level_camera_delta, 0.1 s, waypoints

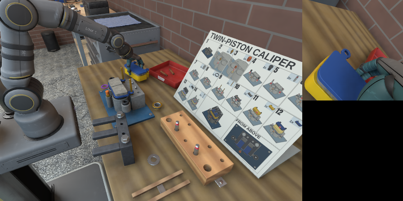R -94 414 776, -4 100 0, 73 3 68, 46, tips 13 9 105, 20 68 105, 5 68 105. Base. Camera 457, -2 62 79, 100 3 0

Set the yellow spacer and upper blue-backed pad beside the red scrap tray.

R500518500500500500485t501523496i499488498m500488497 B500500501
